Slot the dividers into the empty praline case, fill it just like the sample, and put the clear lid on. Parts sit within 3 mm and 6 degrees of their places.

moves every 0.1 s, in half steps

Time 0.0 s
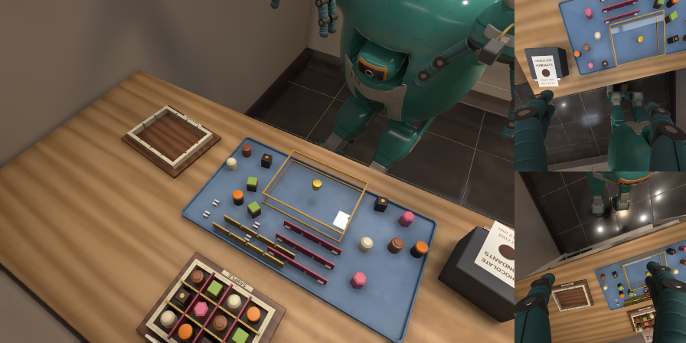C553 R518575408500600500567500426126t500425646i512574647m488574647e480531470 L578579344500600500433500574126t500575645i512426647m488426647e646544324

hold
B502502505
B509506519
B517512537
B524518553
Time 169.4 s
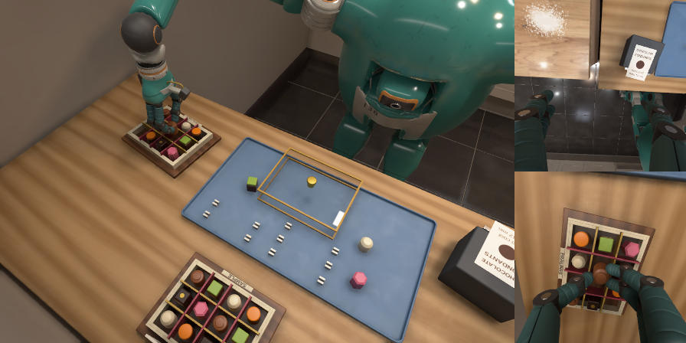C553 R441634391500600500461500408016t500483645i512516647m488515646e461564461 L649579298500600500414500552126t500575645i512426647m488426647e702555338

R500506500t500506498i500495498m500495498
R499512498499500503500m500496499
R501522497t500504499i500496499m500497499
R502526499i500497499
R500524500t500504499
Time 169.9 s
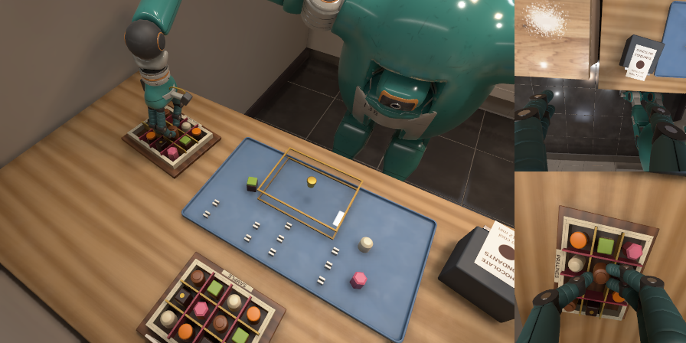C553 R442638391498600500461500408017t500482645i512516647m488515647e461565461 L649579298500600500414500552126t500575645i512426647m488426647e702555337

R500516500t500504499m500498499
R500508500t500503499
Ri500497499
hold
hold
Rt500502500i500499500m500499500
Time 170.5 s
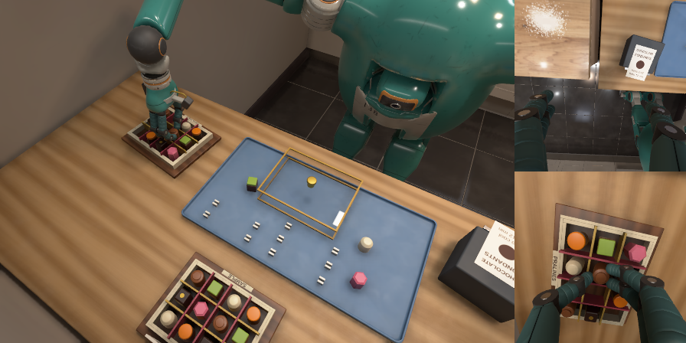C553 R441640391498600500461500408017t500482646i512516647m488516646e460565461 L649579298500600500414500552126t500575645i512426647m488426647e702555337

Rt500500501i500499500m500499500
Rt500498500i500502500m500502500
Rt500498500i500502500m500502500
hold
hold
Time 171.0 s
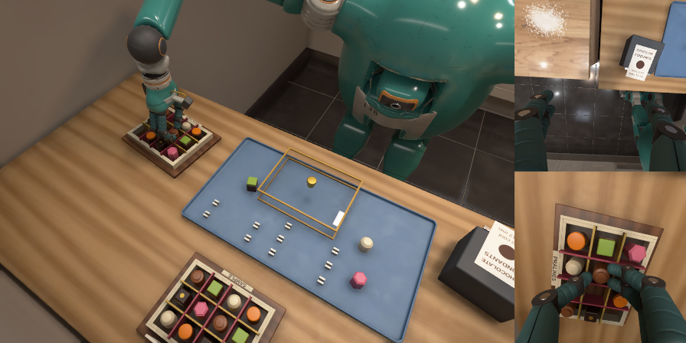C553 R441640391499600500461500408021t500480646i512518647m488518647e460565461 L649579298500600500414500552126t500575645i512426647m488426647e702555337

Rt500499500
Rt500498500
hold
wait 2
Rt500505500i500496500m500496500
R496500497
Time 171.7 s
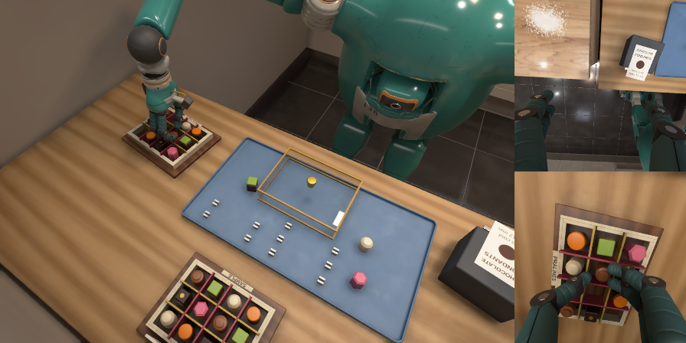C553 R441640391498600500461499408022t500479646i512518647m488518647e460565461 L649579298500600500414500552126t500575645i512426647m488426647e702555337

Rt500505500
R497500495t500503499i500497499m500497499
R502500499t500501500i500499500m500499500
R504500503
R503500505
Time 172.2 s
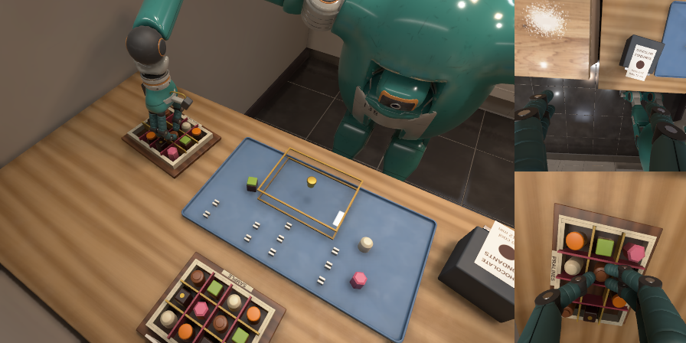C553 R441640390498600500461499408013t500484645i512514647m488514647e460566460 L649579298500600500414500552126t500575645i512426647m488426647e702555337

R503500505
hold
R500496500
R499492498
R499488498
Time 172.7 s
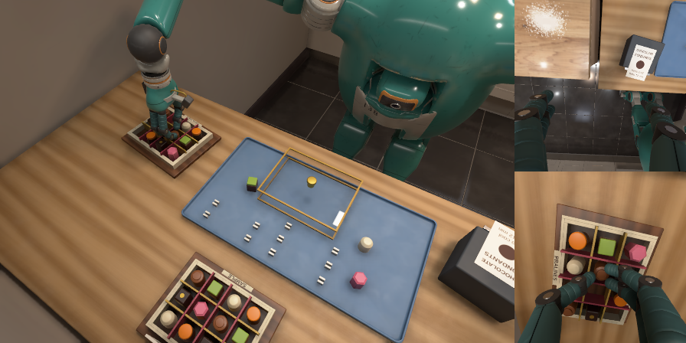C553 R442639391498600500461499408013t500485645i512514647m488514647e461565461 L649579298500600500414500552126t500575645i512426647m488426647e702555337

R500490500
hold
hold
hold
R500496500
R504490498
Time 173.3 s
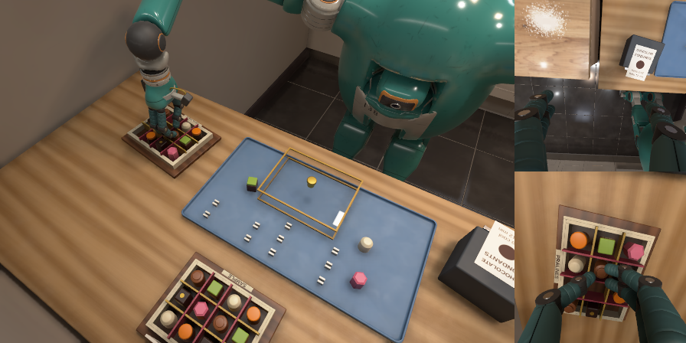C553 R442638391498600500461500408012t500485645i512514647m488514647e461565461 L649579298500600500414500552126t500575645i512426647m488426647e702555337

R517478489500498500500
R535472476500496500500
R557474459502494499500
R576480447502492499500e488508461
R587486438500492500500e487506448
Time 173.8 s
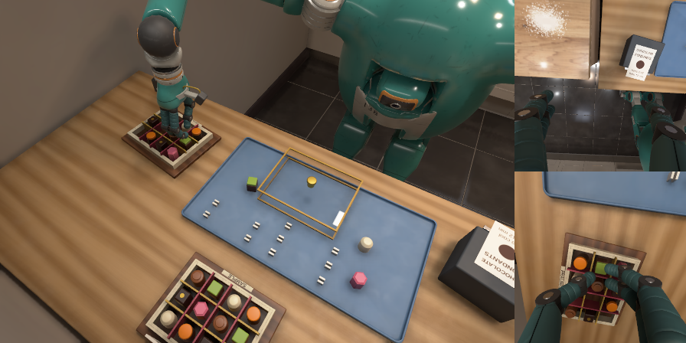C553 R451632385499600501464500407012t500485646i512514647m488514647e459566456 L649579299500600500414500552126t500575645i512426647m488426647e702555338

R591488437500492500500e487510439
R592492438499492498500e487518432
R591494437499492498500
R591496437500492500500
R591498437500492500500
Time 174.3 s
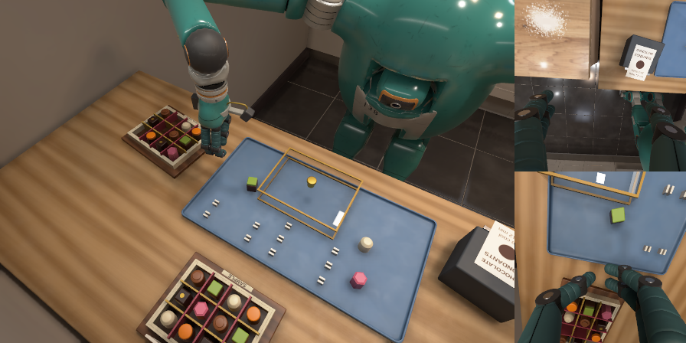C553 R477629366499600500472500404012t500485646i512514647m488514647e457570437 L649579298500600500414500552126t500575645i512426647m488426647e702555338

R591498437499492498500
R592500438499492498500
R592500438500492500500
R591502437500492500500e529508400
R592504438500492500500
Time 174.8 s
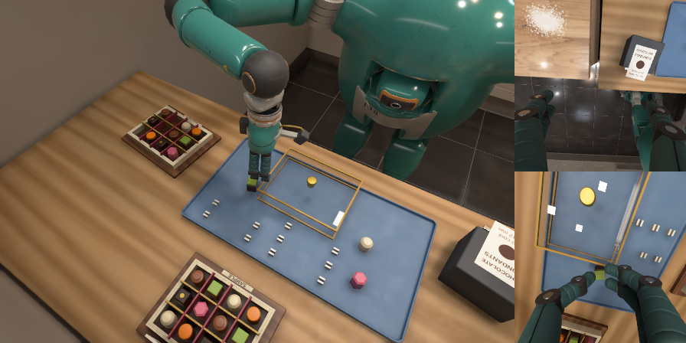C553 R499629351499600500479500402012t500485646i512514647m488514647e461575410 L649579298500600500414500552126t500575645i512426647m488426647e702555338

R592504438500492500500
R592508438500492500500
R591508437499492498500
R592510438499492498500
R592510438499492498500e567502422
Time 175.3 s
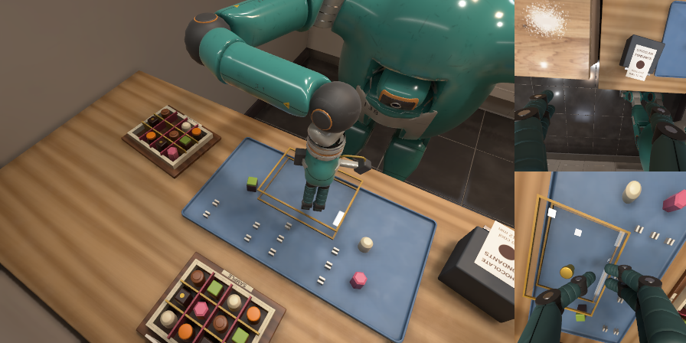C553 R526631333499600501487500401012t500485646i512514647m488514647e476578386 L649579298500600500414500552126t500575645i512426647m488426647e702555338

R590512439500492500500
R588516440498492501500
R579520445497492499500
R568524453499494498500
R544524469500496500500
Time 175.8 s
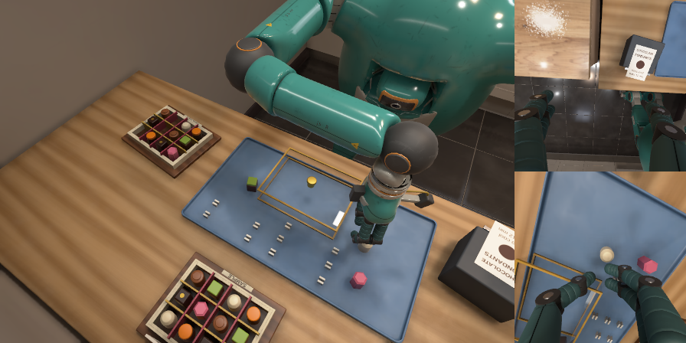C553 R548636318500600501494501400012t500485646i512514647m488514647e496581369 L649579298500600500414500552126t500575645i512426647m488426647e702555337

R525522484
R510514492
hold
hold
hold
R500504500t500493500i500507500m500507500
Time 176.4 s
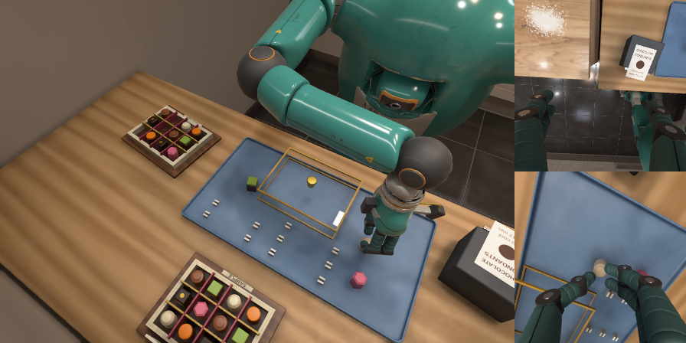C553 R552639315499600501494500400012t500485646i512514647m488514647e499582367 L649579298500600500414500552126t500575645i512426647m488426647e702555338

R500508500
R500516500498498501500
R500520500
R500518500
R500512500
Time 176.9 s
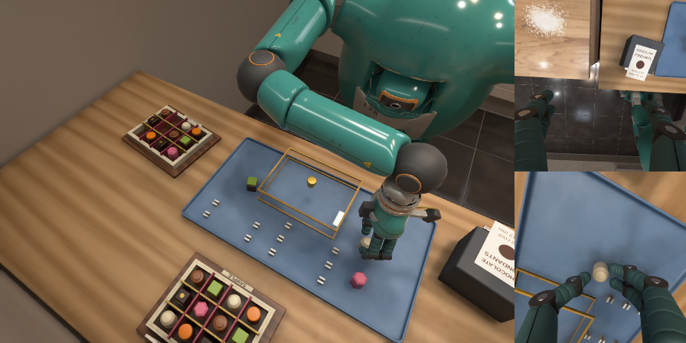C553 R552643315499600500495500400026t500478646i512521647m488520647e499584367 L649579298500600500414500552126t500575645i512426647m488426647e702555338

hold
R500502500
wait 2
Rt500505500i500494500m500494500
hold
Rt500505500m500494500
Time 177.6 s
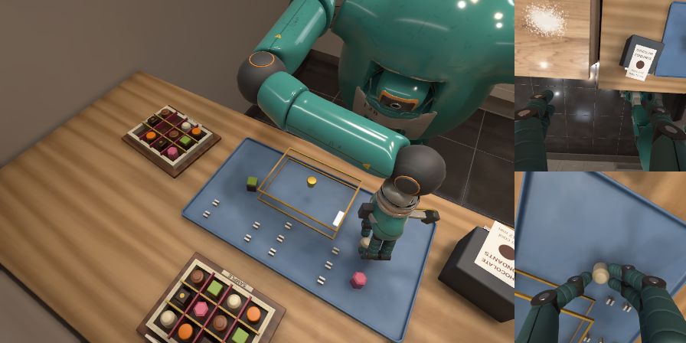C553 R552644315499600500495500400022t500480646i512519647m488518647e499585367 L649579298500600500414500552126t500575645i512426647m488426647e702555338

Ri500494500m500494500
Rt500503499i500497499m500498499
Rt500506498i500496498m500496498
Rt500510496i500494497m500494497
hold
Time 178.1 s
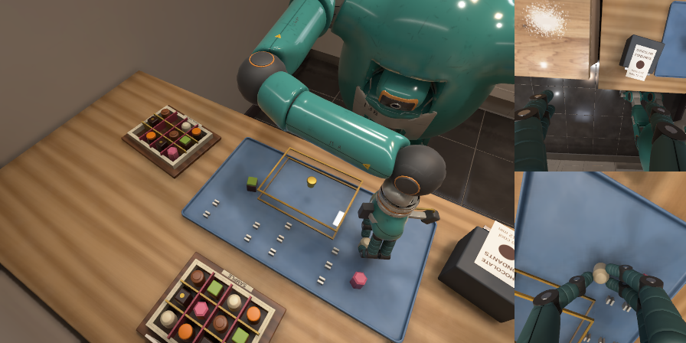C553 R552644315499600500495500400016t500482645i512515647m488515647e499585367 L649579298500600500414500552126t500575645i512426647m488426647e702555338

R498494501i500493498m500493498
R498482501t500509497
R493462504e491474505
R485444510500498500500e482464510
R464436522502492499500e464464522
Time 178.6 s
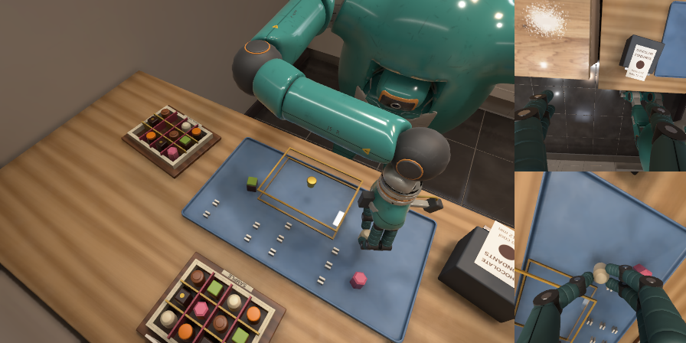C553 R549635317499600499497499400015t500483645i512515647m488515647e497580368 L649579298500600500414500552126t500575645i512426647m488426647e702555338

R438442536502486499500e442470539
R419452547500484500500
R411464554500482500500
R407474556502480499500
R406480556502480499500
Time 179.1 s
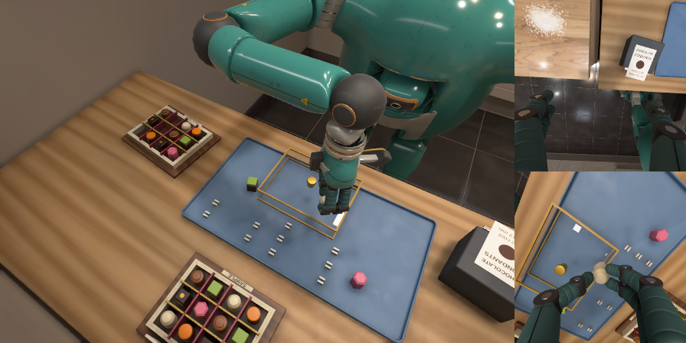C553 R529624329500600499511499401015t500483645i512515647m488515647e479575382 L649579298500600500414500552126t500575645i512426647m488426647e702555338

R406486556500480500500
R406490556501480502500e442486585
R406494556503482501500
R404496557502482499500
R405498559500480500500
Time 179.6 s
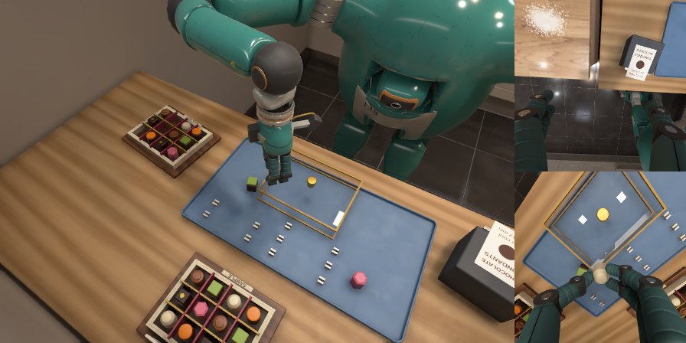C553 R501622346500600499531499405015t500483645i512515647m488515647e463573405 L649579298500600500414500552126t500575645i512426647m488426647e702555338

R404500557500480500500
R406502556501480502500
R406502556501480502500
R406504556500480500500
R404506557500480500500e494484585
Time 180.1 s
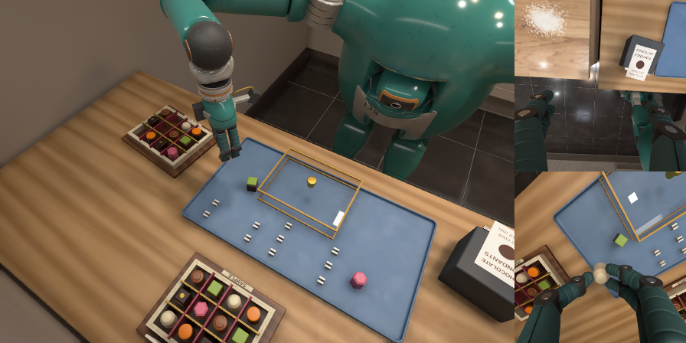C553 R476623361500600499548499412015t500483645i512515647m488515647e457572430 L649579298500600500414500552126t500575645i512426647m488426647e702555338

R404508557501480502500e499482578
R406510556501480502500e503486572
R406510556500480500500e506486565
R406512558500480500500
R406514558500480500500
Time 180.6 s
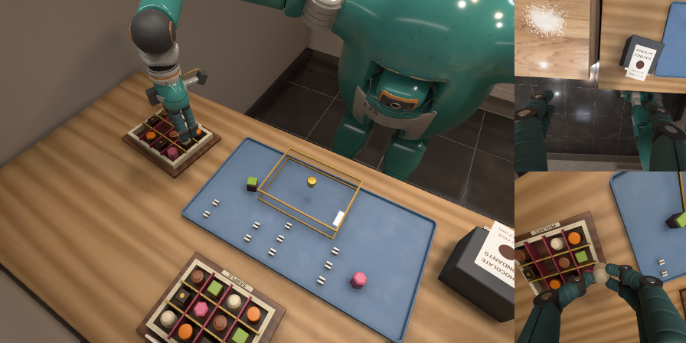C553 R453625375500600499561500421015t500483645i512515647m488515647e458568449 L649579298500600500414500552126t500575645i512426647m488426647e702555338

R406514556501480502500
R406516556501480502500
R406518558500480500500
R412520555500482500500
R421522548499484503500
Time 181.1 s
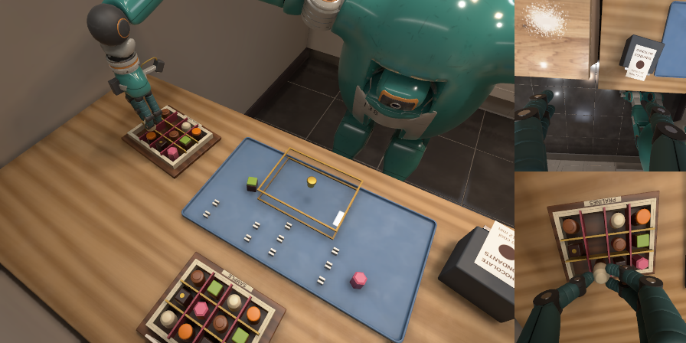C553 R428629390500600500574499433015t500483645i512515647m488515647e459567457 L649579298500600500414500552126t500575645i512426647m488426647e702555338

R440522535499486503500
R461520524501490502500
R479516512
R491508505
hold
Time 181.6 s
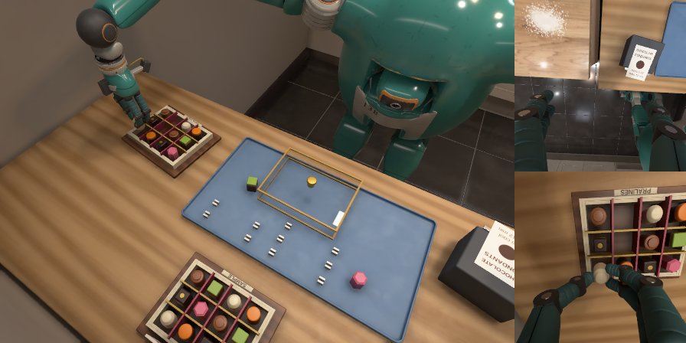C553 R418634396499600500579500439015t500483645i512515647m488515647e459568457 L649579298500600500414500552126t500575645i512426647m488426647e702555338

hold
hold
R500504500t500507498i500495498m500494498
R499512498t500506498m500495498
R499522498t500505499i500496499m500496499
R500528500t500504499i500497499
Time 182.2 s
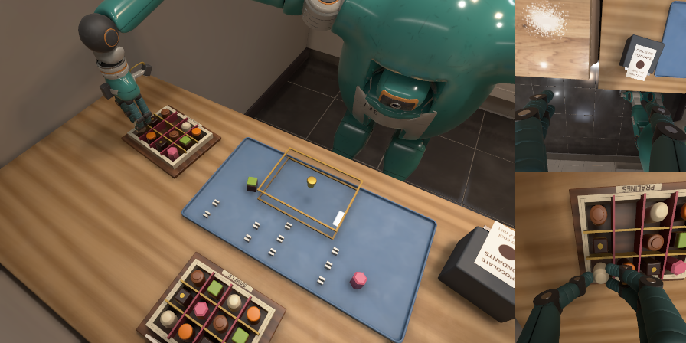C553 R418637396499600500579500439016t500482646i512515647m488515647e459569457 L649579298500600500414500552126t500575645i512426647m488426647e702555338

R502526499m500497499
R502518499
Ri500498499
R500502500m500497499
Rt500504499
